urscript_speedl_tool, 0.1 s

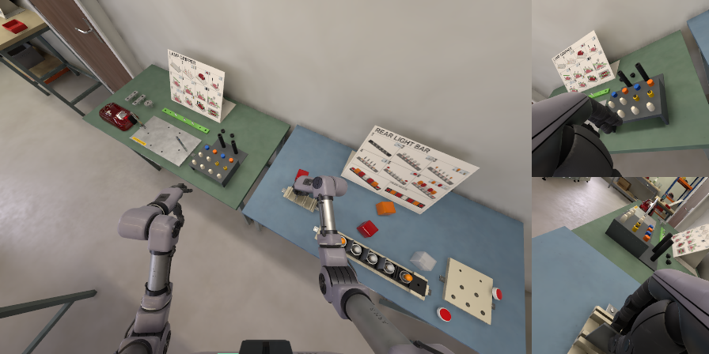R 162 823 282, 0 100 0, -87 0 50, 0, tips 15 41 124, 21 53 125, 5 53 125, -11 40 62, -27 38 56. L -309 661 181, 0 100 0, 0 0 -100, 96, tips 15 12 123, 26 -105 124, 5 -106 125, -16 -106 122, -40 -102 103. Base. Head 0 66. Camera 892, 0 91 41, 100 0 0

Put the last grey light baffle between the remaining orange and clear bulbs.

speedl(in_tool([0.001, 0.000, -0.153, 0.00, 0.00, 0.00]), a=5) # right
rq_move(255) # right
set_thumb([0.000, 0.000, 0.000]) # right
set_index([0.000, 0.000, 0.000]) # right
set_middle([0.000, 0.000, 0.000]) # right
set_ring([0.000, 0.000, -0.019]) # right
set_little([0.000, 0.000, 0.000]) # right
speedl(in_tool([0.000, 0.000, 0.000, 0.00, 0.00, 0.00]), a=5) # left
rq_move(0) # left
set_thumb([0.000, 0.000, 0.000]) # left
set_index([0.000, 0.000, 0.000]) # left
set_middle([0.000, 0.000, 0.000]) # left
set_ring([0.000, 0.000, 0.000]) # left
set_little([0.000, 0.000, 0.000]) # left
set_base([0.000, 0.000, 0.00])
set_head([0.00, 0.00])
